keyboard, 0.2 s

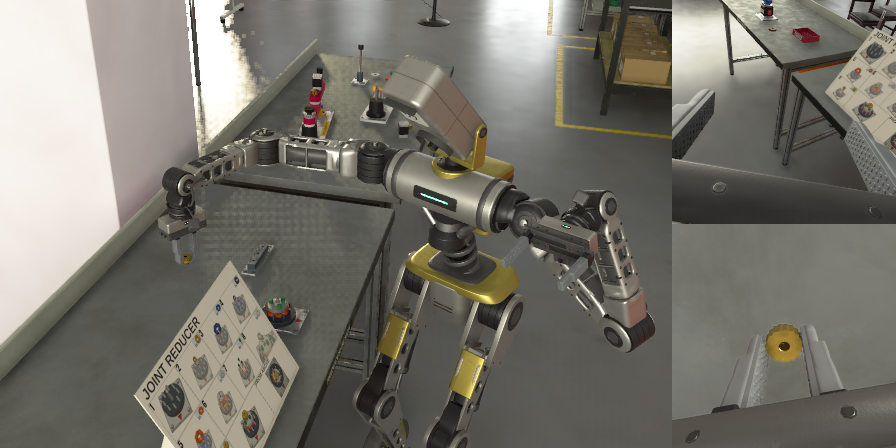R -365 1014 1576, -1 100 0, -72 -1 -70, 28. L 372 741 1114, -69 29 -67, -67 10 74, 110. Base. Camera 1951, 1 50 86, 100 -2 0

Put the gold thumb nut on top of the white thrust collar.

R> a1 x6
